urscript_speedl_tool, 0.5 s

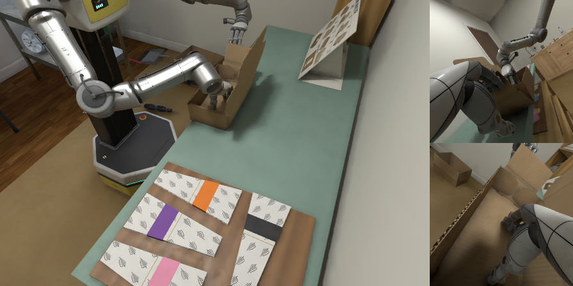R 20 709 801, 2 100 0, 49 -1 87, 99, tips 9 -5 134, 25 114 134, 6 106 134, -11 109 131. L 85 638 1097, -12 74 -66, 14 67 73, 74, tips 11 -7 134, 24 -96 135, 6 -97 135, -11 -97 131. Base. Camera 1525, 0 76 65, 100 0 0

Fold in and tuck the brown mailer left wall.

speedl(in_tool([0.000, 0.000, 0.000, 0.00, 0.00, 0.00]), a=5) # right
rq_move(52) # right
set_thumb([0.000, 0.003, 0.000]) # right
set_index([0.000, -0.001, 0.001]) # right
set_middle([0.000, -0.001, 0.001]) # right
set_ring([0.000, 0.000, 0.000]) # right
speedl(in_tool([-0.006, -0.122, 0.034, -0.05, 0.16, 0.20]), a=5) # left
rq_move(74) # left
set_thumb([-0.001, 0.013, 0.000]) # left
set_index([0.000, -0.005, -0.001]) # left
set_middle([0.000, 0.000, 0.000]) # left
set_ring([0.000, 0.000, 0.000]) # left
set_base([0.000, 0.000, 0.000])
